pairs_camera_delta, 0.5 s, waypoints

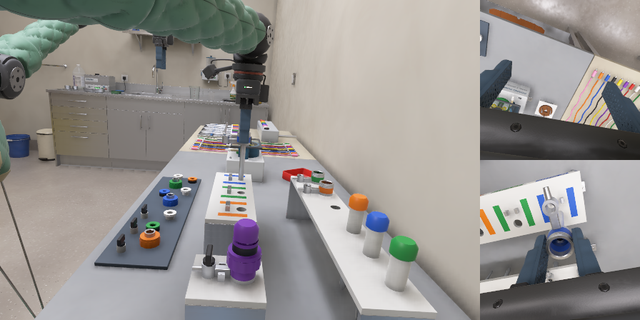R 9 -53 648, -7 96 26, 0 -27 96, 29. L -300 -359 1113, -7 96 26, -13 -27 95, 110. Base. Camera 335, 7 -96 -26

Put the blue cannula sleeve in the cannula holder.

R: position x=-5 y=+76 z=+21 rotation rx=+0.0 ry=+0.0 rz=+0.1 grip=-29 | L: position x=+0 y=+0 z=+0 rotation rx=+0.0 ry=+0.0 rz=-0.1 | base forward=+0 left=+0 turn_left=+0.0
